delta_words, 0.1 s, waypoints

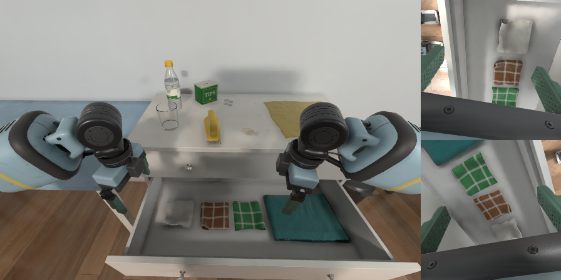R 202 378 243, -1 100 1, -27 0 -96, 110. L -206 381 248, 0 100 0, 19 0 98, 110. Base. Head 0 40. Camera 1235, 0 64 77, 100 0 0

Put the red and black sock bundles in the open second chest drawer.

R up 21 cw 1 L up 21 tipnear 1 B500501500 E497500
